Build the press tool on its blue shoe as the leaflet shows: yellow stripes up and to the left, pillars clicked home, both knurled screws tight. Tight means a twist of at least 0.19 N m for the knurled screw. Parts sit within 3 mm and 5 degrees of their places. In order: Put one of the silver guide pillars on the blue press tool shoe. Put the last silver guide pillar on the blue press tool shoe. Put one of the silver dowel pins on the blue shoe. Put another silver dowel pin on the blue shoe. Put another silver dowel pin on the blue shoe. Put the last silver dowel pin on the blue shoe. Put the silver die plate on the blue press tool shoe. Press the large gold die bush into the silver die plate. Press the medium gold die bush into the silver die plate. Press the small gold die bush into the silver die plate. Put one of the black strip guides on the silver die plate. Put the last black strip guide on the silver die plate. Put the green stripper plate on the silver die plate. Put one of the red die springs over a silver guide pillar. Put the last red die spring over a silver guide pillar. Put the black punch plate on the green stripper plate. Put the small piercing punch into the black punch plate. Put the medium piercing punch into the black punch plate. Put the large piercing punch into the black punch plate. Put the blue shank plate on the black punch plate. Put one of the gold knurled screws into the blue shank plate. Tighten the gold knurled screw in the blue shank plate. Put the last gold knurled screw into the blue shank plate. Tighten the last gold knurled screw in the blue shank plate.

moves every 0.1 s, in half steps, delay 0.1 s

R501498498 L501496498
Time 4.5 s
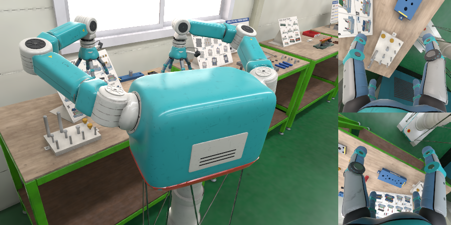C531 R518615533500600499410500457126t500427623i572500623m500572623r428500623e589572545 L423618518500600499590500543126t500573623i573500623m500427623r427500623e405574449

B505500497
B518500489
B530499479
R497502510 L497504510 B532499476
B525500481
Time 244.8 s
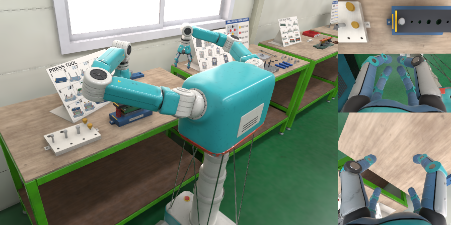C531 R531645641499600500437500578094t500447623i553500623m500554623r446500623e603608645 L457643527500600500505500600019t500516623i516500623m500484623r484500623e448598456

hold
hold
hold
hold
hold
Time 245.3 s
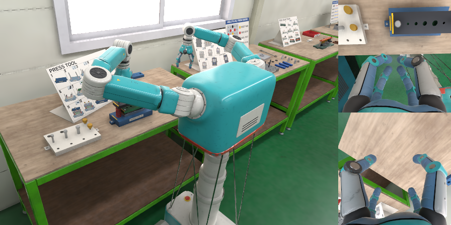C531 R533645642499600499439500579094t500447623i553500623m500554623r446500623e605608644 L457643530500600500508500600019t500516623i516500623m500484623r484500623e447598459

hold
B500500500 E504500
E520500
E545500
R505496497 L504496499 E574500
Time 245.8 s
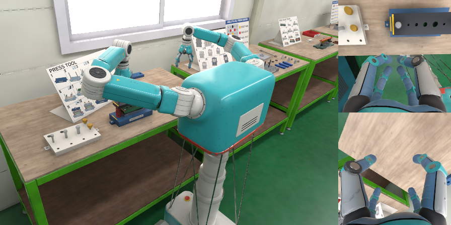C531 R533646643499600499439500579094t500447623i553500623m500554623r446500623e605608644 L457643530500600500507500600019t500516623i516500623m500484623r484500623e447598459

E602500
E627500
L498498500 E647500
R498498500 L501498496 E660500
E665500
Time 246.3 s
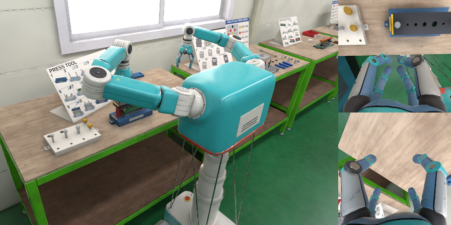C531 R533645642499600499439500579094t500447623i553500623m500554623r446500623e606608644 L457643530500600500508500600019t500516623i516500623m500484623r484500623e447598459

E665500
E657500
L500498500 E642500
E620500
E595500
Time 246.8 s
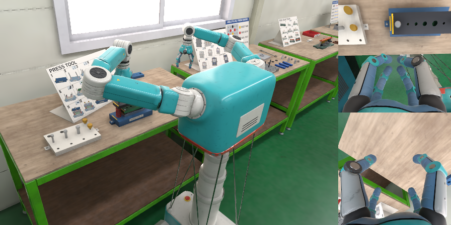C531 R533645642499600499439500579094t500447623i553500623m500554623r446500623e605608644 L457643530500600500508500600019t500516623i516500623m500484623r484500623e447598459

E565500
hold
hold
hold
hold
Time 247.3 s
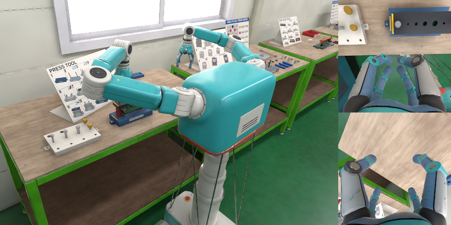C531 R533645642499600499439500579094t500447623i553500623m500554623r446500623e605608644 L457643530500600500508500600019t500516623i516500623m500484623r484500623e447598459

hold
hold
hold
R522496490 L484504488t500507500i507500500m500493500r493500500
R544494480 L462512474t500509500i509500500m500491500r491500500
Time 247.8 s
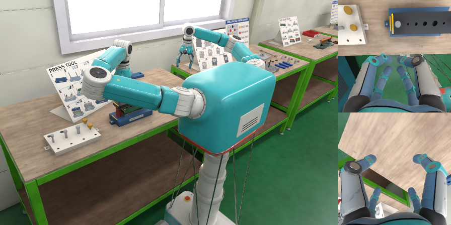C531 R534645642499600499439500579094t500447623i553500623m500554623r446500623e605608644 L457643530500600500508500600019t500516623i516500623m500484623r484500623e447598459

R566490473500500498500 L444520462i508500500m500492500
R578488467 L430526453
R584490465 L418532447
R580490467 L416532445500498500500
R564492473498500498500 L416532447
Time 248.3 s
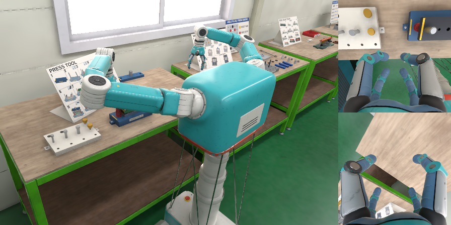C531 R555643634499600500439500579094t500447623i553500623m500554623r446500623e626607645 L436652516501600500507500600036t500525623i525500623m500475623r476500623e449602446

R544494480 L414532445
R522496490500500498500 L412534445
L414534445
L414534445
L416532447e500508498
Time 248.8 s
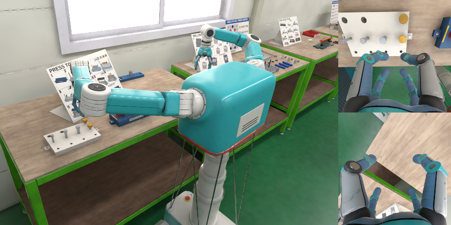C531 R561643631501600499439501579094t500447623i553500623m500554623r446500623e631606644 L413662502501600500507500600036t500525623i525500623m500475623r475500623e451605440

L414532447500498502500
L416530447
L418532447
L422532449
L438536459
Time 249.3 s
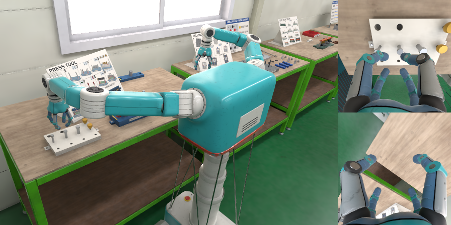C531 R561643631501600499439501579094t500447623i553500623m500554623r446500623e631606644 L390671487501600500506500600036t500525623i525500623m500475623r475500623e448611445

L456538472
L478538486
L494536494
L500520498
hold
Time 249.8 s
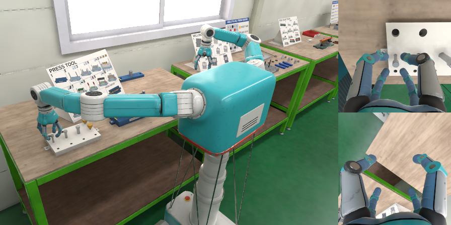C531 R561643631501600499439501579094t500447623i553500623m500554623r446500623e631606644 L384681483500600500506500600036t500525623i525500623m500475623r475500623e447616449

hold
L506498500500498500500
L508500500
hold
hold
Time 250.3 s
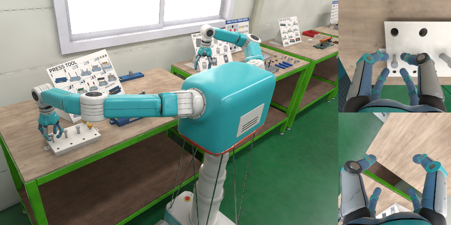C531 R561643631501600499439501579094t500447623i553500623m500554623r446500623e631606644 L385681484500600500505500600036t500525623i525500623m500475623r475500623e447616448

hold
Lt500495500i495500500m500505500r505500500
hold
Lt500495500i495500500m500506500
Lt500495500i495500500m500506500r505500500
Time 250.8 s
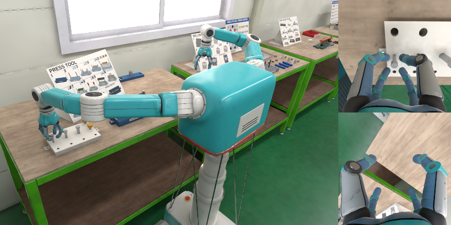C531 R561643631501600499439501579094t500447623i553500623m500554623r446500623e631606644 L385681484500600500505500600027t500520623i521500623m500479623r479500623e447616448

Lt500495500i495500500m500506500r505500500
Lt500495500i495500500m500506500r505500500
Lt500495500i494500500m500506500r505500500
Lt500495500i494500500m500506500r505500500
Lt500495500i494500500m500506500r505500500
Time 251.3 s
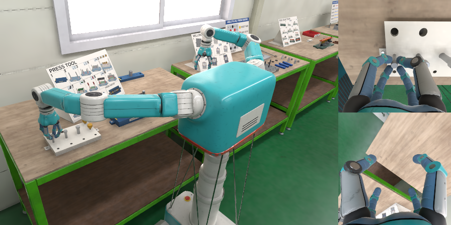C531 R561643631501600499439501579094t500447623i553500623m500554623r446500623e631606644 L385681484500600500505500600013t500513623i514500624m500487624r486500623e447616448

Lt500498500i494500499m500502499r505500500
Lt500500499i499500499r506500500
Lt500495497i493500496m500509496r506500497
Lt500489494i484500491m500517491r514500492
Lt500484492i477500487m500523487r519500487
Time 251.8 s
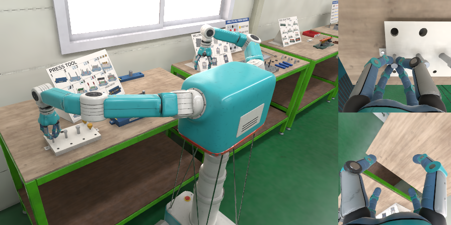C531 R561643631501600499439501579094t500447623i553500623m500554623r446500623e631606644 L385681484500600500505500600010t500512623i513500624m500488624r489500624e447616448

L502488500t500488494i481500490m500518490r515500491
L502470500
L500450498r514500491
L502436498i481500489
L502422500
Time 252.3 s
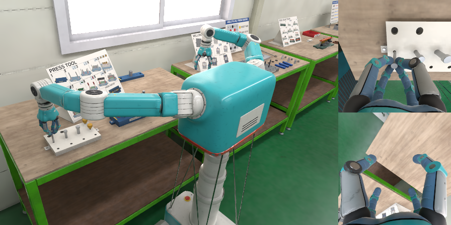C531 R561643631501600499439501579094t500447623i553500623m500554623r446500623e631606644 L385672484500600500505500600008t500511623i512500624m500489624r490500623e447612447

L504404502
L518402512
L538412532
L556436548
L567462563
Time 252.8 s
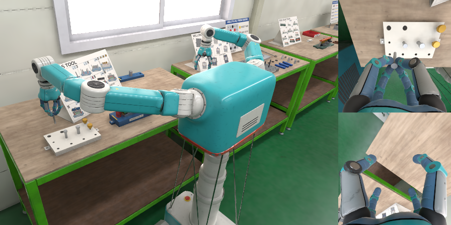C531 R561643631501600499439501579094t500447623i553500623m500554623r446500623e631606644 L392650490500600500505500600008t500511623i512500624m500489624r490500623e449604446

L575480569
L577488571e500488506
L577490571e498486514
L579488573m501517490e496494518
L579488573m501517490e492498528
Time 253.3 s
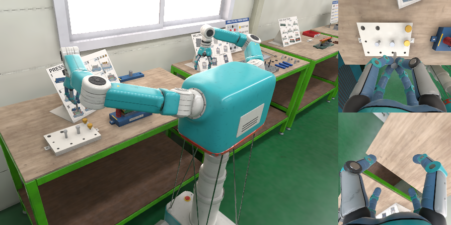C531 R561643631501600499439501579094t500447623i553500623m500554623r446500623e631606644 L413646510500600500505500600008t500511623i512500624m500489624r490500623e449601448

L577490573m501517490e492498534
R502498500 L577490573m502517491
L577490571m502517491
L577488571m502517491
L579488571m502518490
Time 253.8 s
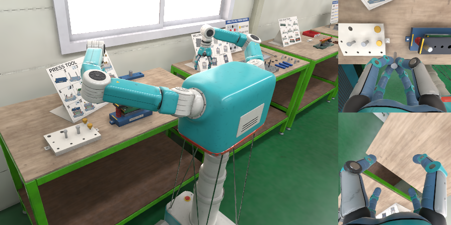C531 R561643631501600499439501579094t500447623i553500623m500554623r446500623e631606644 L433644530500600500505500600008t500511623i512500624m500489624r490500623e446600460

L579488573m502518490
L579490573m502517490r514501492
L573492567m502517490r514501492
L564498557m502517490r514501492
L548510542m502517490r514501492e506498546
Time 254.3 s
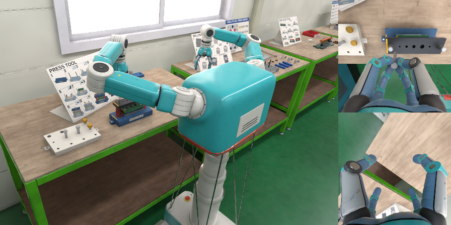C531 R561643631501600499439501579094t500447623i553500623m500554623r446500623e631606644 L453643549500600500505500600008t500511623i512500624m500489624r490500623e446600478

L530524526m502517490r514501492
L516532512m502517490r514501492
L506536504m502517490r514501492
L502526500i481501488m503517490r514501492
Li481501488m503517490r514501492
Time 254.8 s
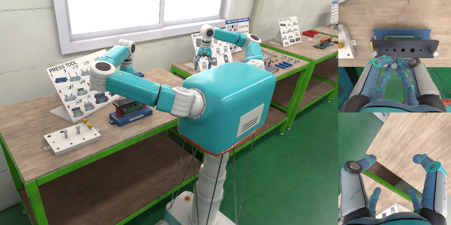C531 R561643631501600499439501579094t500447623i553500623m500554623r446500623e631606644 L457651553500600500505500600008t500511623i512500624m500489624r490500623e446602482

Lt501488493i481501488m503517490r514501492
L500498498i481501489m503517490r514501492
L500498498i481501489m503517490r514501492
Lt501488494i481501489m503517490r514501492
Lt501488494i481501489m503517490r514501492
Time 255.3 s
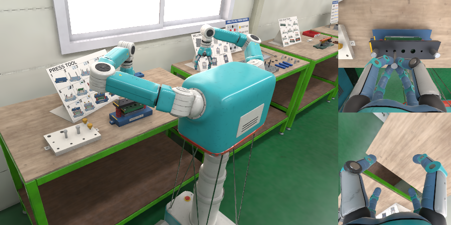C531 R561643631501600499439501579094t500447623i553500623m500554623r446500623e631606644 L457652553500600500505500600008t500511623i512500624m500489624r490500623e446603482

L502500500498502502500i481501488m503517490r514501492
L500504500498502504500t501488493i480501488m503517490r514501492
L500508500498500504500t501488493i480501488m503517490r514501492
L502508500498500502500t501488493i480501488m503517490r514501492
L502508500t501488493i480501488m503517490r514501492
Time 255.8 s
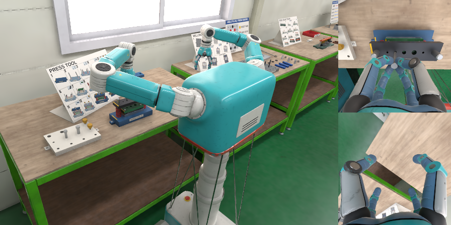C531 R561643631501600499439501579094t500447623i553500623m500554623r446500623e631606644 L457653553498600498506502600008t500511623i512500624m500489624r490500623e446604483

L502508498t501488493i480501488m503517490r513501492
L502504498t501488493i480501488m503517490r513501492
Lt501487492i478501486m503519488r516501490
Lt501485492i476501485m503522487r518501489
Lt501484491i475501483m503524485r520501487
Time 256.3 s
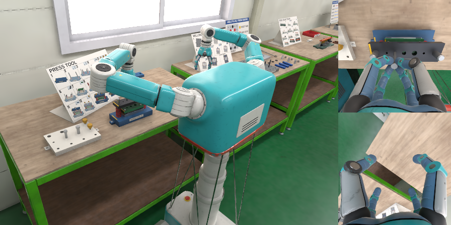C531 R561643631501600499439501579094t500447623i553500623m500554623r446500623e631606644 L457655553498600498506502600008t500511623i512500623m500489624r490500622e446604483

Lt501484490i475501483m503523485r520501487
L500496498t501484490i475501483m503523485r520501487
L500490498t501484490i475501483m503523485r520501487
Lt501487492i478501486m503520488r516501490
R502496498 L502492498t501489494i481501489m503517491r513501493
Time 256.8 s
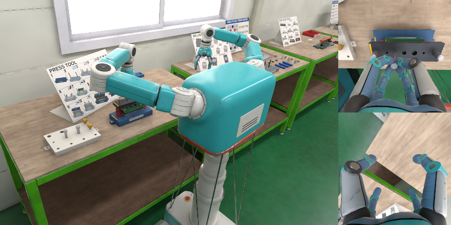C531 R561643631501600499439501579094t500447623i553500623m500554623r446500623e631606644 L457654553498600498506502600008t500511623i512500623m500489624r490500622e446604483

Lt501489494i481501489m503517491r513501493
Lt501488494i480501488m503517491r513501493
L502496500500500502500t501488494i480501488m503517490r513501493
L502500498500500504500t501488494i480501488m503517490r513501493
L504502498502500504500t501488493i480501487m503517490r513501492
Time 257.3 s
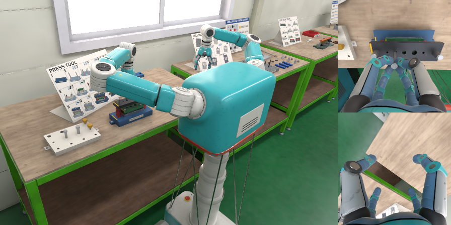C531 R561643631501600499439501579094t500447623i553500623m500554623r446500623e631606644 L457654553496600498506502600008t500511623i512500623m500489624r490500623e446604483

L504506498t501488493i480501487m503517490r513501492
L502506498t501488493i480501487m504517490r513501492
Lt501488493i480501488m504517490r513501493
L502500500t501488493i480501488m504517490r513501493
Lt501488493i480501488m504517490r513501493
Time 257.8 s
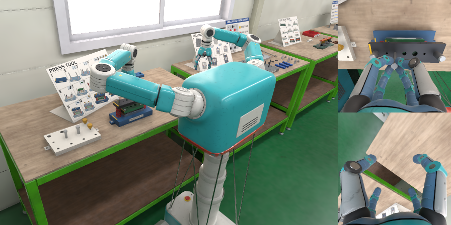C531 R561643631501600499439501579094t500447623i553500623m500554623r446500623e631606644 L458655553496600499506502600008t500511623i512500623m500489624r489500623e446604483

Lt501488493i480501487m504517490r513501492
L500498498t501488493i480501487m504517490r513501492
L500510498t501488493i480501487m504517490r513501492
L502524498t501488493i480501488m504517490r513501493
L502530500t501488493i480501488m504517490r513501493
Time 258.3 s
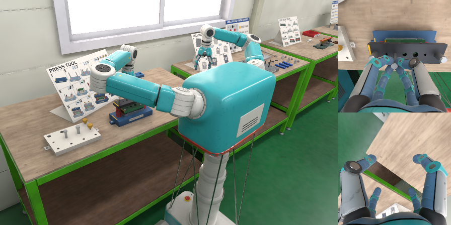C531 R561643631501600499439501579094t500447623i553500623m500554623r446500623e631606644 L458658553496600499506502600008t500511623i512500623m500489624r489500622e446606483

L500530500t501488493i480501487m504517490r513501493
L502530498t501488493i480501488m504517490r513501493
L502526498t501488493i480501488m504517490r513501493
L500514498t501488493i480501488m504517490r513501493
Lt501488494i480501488m504517491r513501493
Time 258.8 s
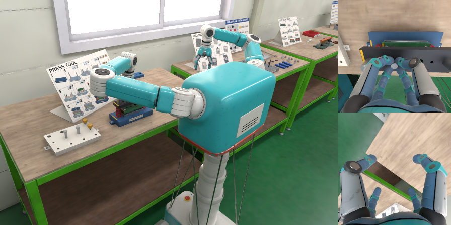C531 R561643631501600499439501579094t500447623i553500623m500554623r446500623e631606644 L458666553496600499506502600008t500511623i512500623m500489624r489500623e446610483

Lt501488494i480501488m504517491r513501493
L502498500t501488493i480501487m504517490r513501493
Lt501491495i484501491m503513493r510501495
Lt500497498i494500497m501505498r503500498
Lt500501500i501500500m500499500r499500500
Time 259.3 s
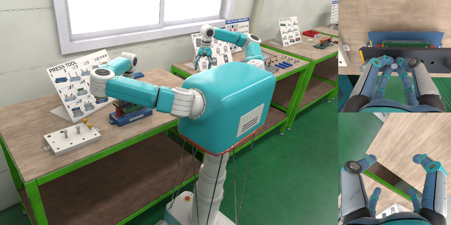C531 R561643631501600499439501579094t500447623i553500623m500554623r446500623e631606644 L458666553496600499506502600009t500512623i512500624m500489624r489500623e446610483

Lt500502500i502500500m500498500r498500500
Lt500503500i503500500m500496500r497500500
Lt500504500i504500500m500496500r496500500
Lt500510499i510500499m500487499r490500500
Li508500499m500486499
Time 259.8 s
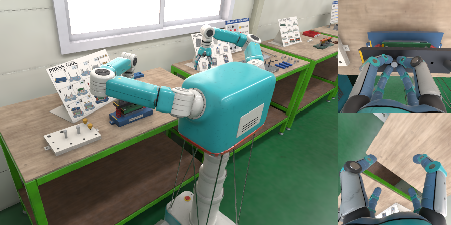C531 R561643631501600499439501579094t500447623i553500623m500554623r446500623e631606644 L458666553496600499506502600016t500516623i516500624m500486624r485500623e446610483

Lt500508500m500490500
Lt500502500m500497500r495500500
L502494498m500501500
L502480498m500502500r497500501
L498462496
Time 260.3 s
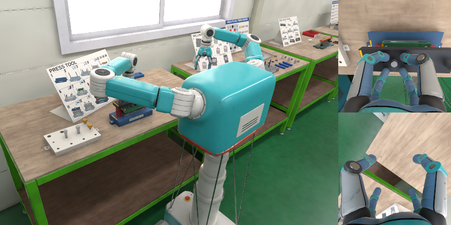C531 R561643631501600499439501579094t500447623i553500623m500554623r446500623e631606644 L458664553496600499506502600034t500523623i523500623m500476623r476500623e446609483

L490450490r500500501
L478448478r501500500
L456468456
L435492435
L425506425500500498500
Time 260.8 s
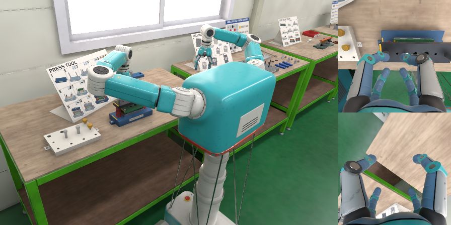C531 R561643631501600499439501579094t500447623i553500623m500554623r446500623e631606644 L448656544496600499506501600033t500523623i523500623m500477623r476500623e445605473

L423508425
L423508425500500498500e505498432
L423506425e509492436
L425506425
L425508425500500498500
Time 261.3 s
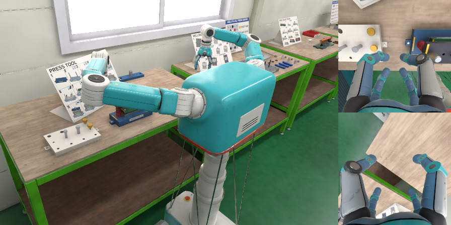C531 R561643631501600499439501579094t500447623i553500623m500554623r446500623e631606644 L427658524498600499506501600033t500523623i523500623m500477623r476500623e447604454

L423506427
L423506425
L425508425500500500500
L427510427500500498500
L433518433
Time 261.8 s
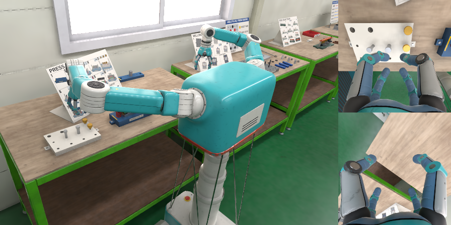C531 R561643631501600499439501579094t500447623i553500623m500554623r446500623e631606644 L408661506499600499506501600033t500523623i523500623m500477623r476500623e448605446

L443528443
L458538460
L476544474500500500500
L486548486
L494548492
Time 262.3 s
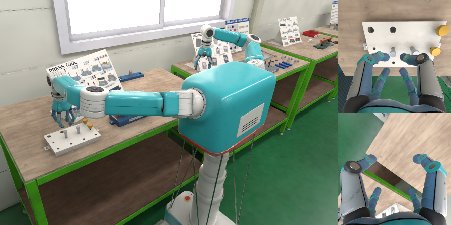C531 R561643631501600499439501579094t500447623i553500623m500554623r446500623e631606644 L396671494500600500506500600033t500523623i523500623m500477623r477500623e448609445

L498546496
L500538498
L502522500
L502506500
hold
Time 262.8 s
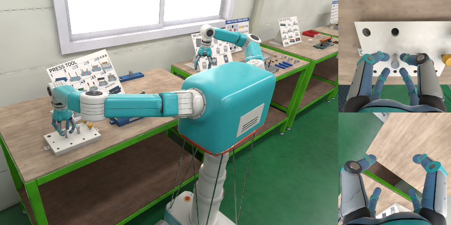C531 R561643631501600499439501579094t500447623i553500623m500554623r446500623e631606644 L396681494500600499506501600033t500523623i523500623m500477623r477500623e448614446

hold
L502496500500498500500
L502494500
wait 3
Lt500496500i496500500m500505500r505500500
hold
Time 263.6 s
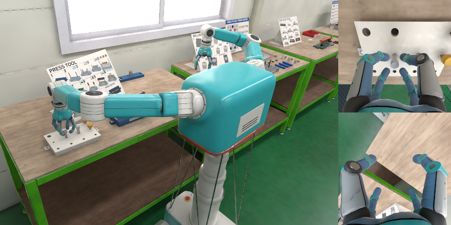C531 R561643631501600499439501579094t500447623i553500623m500554623r446500623e631606644 L396681494500600499505501600033t500523623i523500623m500477623r477500623e448614446

Lt500496500i496500500m500505500r505500500
Lt500496500i496500500m500505500r506500500
Lt500496500i496500500m500505500r506500500
Lt500496500i496500500m500505500r506500500
Lt500496500i495500500m500505500r506500500
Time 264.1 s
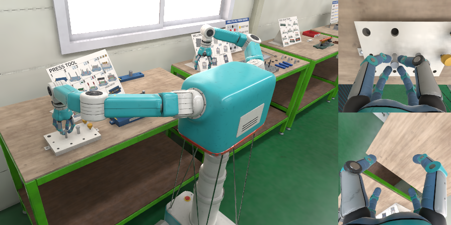C531 R561643631501600499439501579094t500447623i553500623m500554623r446500623e631606644 L396681494500600499505501600018t500516623i517500623m500485623r485500624e448614446

Lt500496500i495500500m500505500r506500500
Lt500496500i495500500m500506500
Lt500497498i495500497m500506497r507500496
Lt500491495i486500492m500514492r515500491
Lt500486491i479500486m500521485r522500484
L502488500t500485491i478500486m500521485r523500485
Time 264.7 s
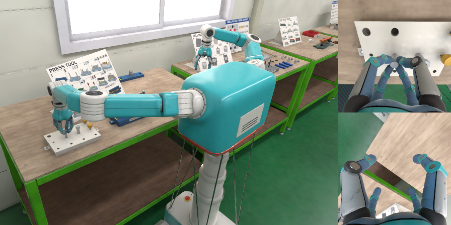C531 R561643631501600499439501579094t500447623i553500623m500554623r446500623e631606644 L396681494500600499505501600012t500514623i514500623m500488623r489500623e448614446

L502470498m500520487r522500486
L502452498r521500487
L502438500
L502422500
L502406498
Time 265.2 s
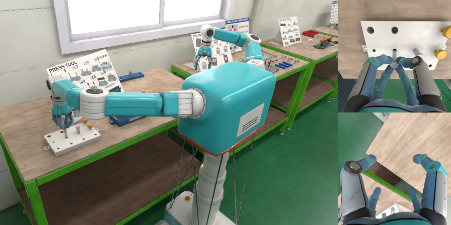C531 R561643631501600499439501579094t500447623i553500623m500554623r446500623e631606644 L396670494500600499505501600011t500513622i514500623m500489622r490500623e449609445

L506398502e504464504
L512394510e504458510
L528408524e504466510
L550432544
L565460561
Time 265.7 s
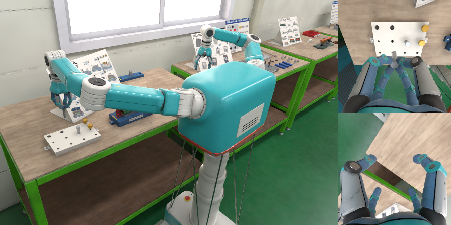C531 R561643631501600499439501579094t500447623i553500623m500554623r446500623e631606644 L400645498500600500505500600011t500513622i514500623m500489622r490500623e450600446

L575480569
L577494571
L577498571
L577498571
L577496571
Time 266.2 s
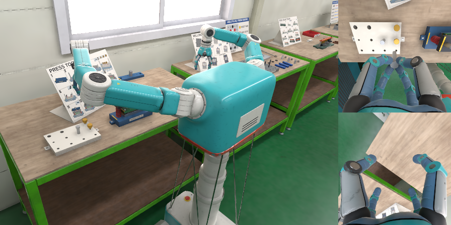C531 R561643631501600499439501579094t500447623i553500623m500554623r446500623e631606644 L420642517500600499505501600011t500513622i514500623m500489622r490500623e448599453

L577496571i478501486m501519488r521501486
L577496571i478501486m501519488r521501486
L577498571i478501486m501519488r521501486
L577498571i478501486m501519488r521501486e497494562
L577496571i478502486m501519488r521502486e501490566
